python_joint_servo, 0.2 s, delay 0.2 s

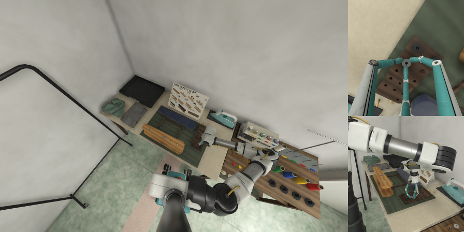R joints 73 50 -110 120 62 -68 -2, 441 -188 847, 0 0 -100, 19 98 0, 22, tips 0 -16 199, 16 9 199, -16 8 199. Torso joints 484. Base. Camera 42 6 1992, 48 12 -87, 23 -97 0
arm.servo_j([1.283, 0.880, -1.925, 2.099, 1.087, -1.191, -0.029])
arm.gripper.move(0.022)
arm.move_thumb(0.000, -0.016, 0.199)
arm.move_index(0.016, 0.009, 0.199)
arm.move_middle(-0.016, 0.008, 0.199)
torso.move(0.484)
base.move(0.000, 0.000, 0.000)

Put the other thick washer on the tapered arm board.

arm.servo_j([1.398, 0.872, -1.854, 2.252, 1.211, -1.328, -0.045])
arm.gripper.move(0.007)
arm.move_thumb(0.000, -0.008, 0.197)
arm.move_index(0.006, 0.003, 0.196)
arm.move_middle(-0.007, 0.005, 0.196)
